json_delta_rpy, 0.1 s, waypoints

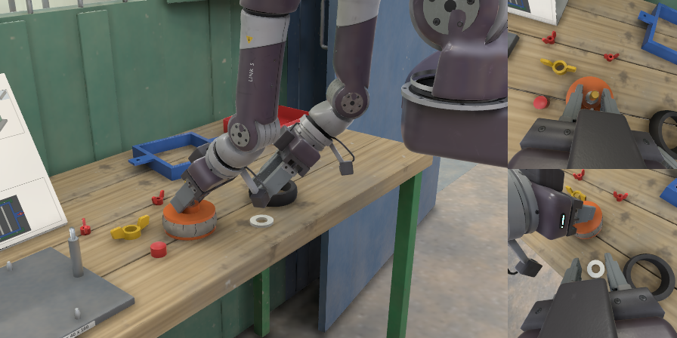R 409 48 871, 56 38 -73, 56 -83 0, 45. L 516 129 858, 68 -9 -73, -13 -99 0, 35. Base. Camera -71 905 1312, 46 -80 -38, -87 -50 -1

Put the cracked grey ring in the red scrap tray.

{"right": {"position": {"x": -0.1, "y": 0.2, "z": -0.5}, "rotation": {"roll": 0.1, "pitch": -0.2, "yaw": 0.0}}, "left": {"position": {"x": 0.0, "y": -0.2, "z": -0.1}, "rotation": {"roll": -0.3, "pitch": 0.2, "yaw": 0.4}, "grip": 0.27}, "base": {"forward": 0.0, "left": -0.7, "turn_left": 0.0}}
